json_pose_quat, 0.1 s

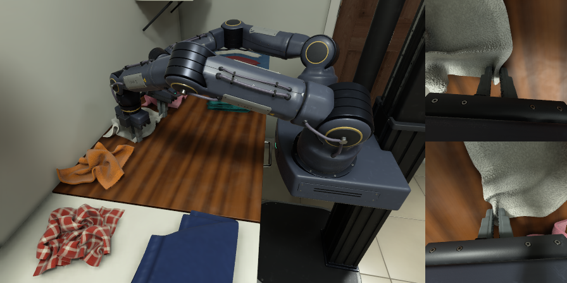R 626 -115 814, 11 0 -99, 96 -26 10, 8. L 659 57 814, 9 -7 -99, -94 33 -10, 14. Base. Camera 229 719 1349, 18 -78 -61, -98 -21 -3
{"right": {"position": [0.626, -0.115, 0.814], "rotation": [0.031, 0.792, 0.608, 0.044], "gripper": 0.008}, "left": {"position": [0.659, 0.057, 0.814], "rotation": [0.016, -0.575, 0.816, -0.052], "gripper": 0.014}, "base": [0.000, 0.000, 0.000]}

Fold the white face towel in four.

{"right": {"position": [0.629, -0.116, 0.812], "rotation": [0.029, 0.792, 0.608, 0.043], "gripper": 0.003}, "left": {"position": [0.663, 0.055, 0.812], "rotation": [0.015, -0.574, 0.817, -0.051], "gripper": 0.007}}
